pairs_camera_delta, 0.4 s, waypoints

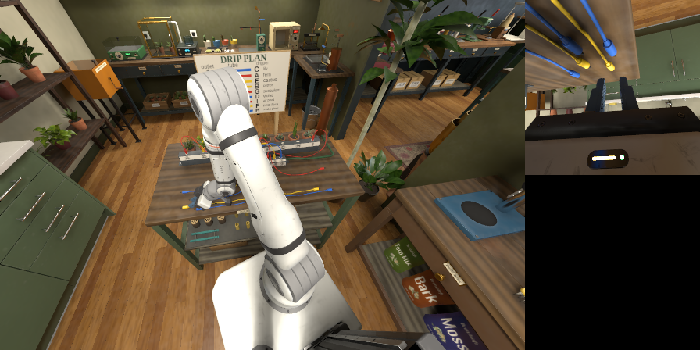R -307 122 772, -77 39 51, -5 75 -65, 20. Base. Head -26 49. Camera 719, 0 -66 -75

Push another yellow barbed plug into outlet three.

position x=-42 y=+14 z=+27 rotation rx=+0.0 ry=-8.1 rz=-8.7 | base forward=+0 left=+0 turn_left=+0.0
